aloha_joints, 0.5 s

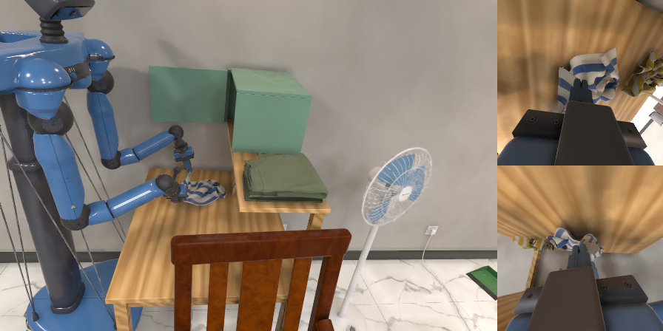R joints -27 -4 110 29 -73 119, 433 77 104, 26 65 -71, -96 13 -24, 2. L joints 20 -3 120 3 -99 71, 444 336 103, 30 6 -95, 95 0 30, 2. Torso joints 657. Base. Camera 528 -1119 932, 14 87 -47, 99 -10 10
[0.349, -0.060, 2.095, 0.051, -1.726, 1.244, 0.02, -0.467, -0.062, 1.928, 0.503, -1.270, 2.076, 0.02, 0.657, 0.000, 0.000, 0.000]

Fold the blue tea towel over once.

[0.225, -0.058, 2.265, 0.090, -1.763, 1.395, 0.01, -0.319, -0.076, 2.117, 0.488, -1.390, 2.075, 0.00, 0.657, 0.000, 0.000, 0.000]
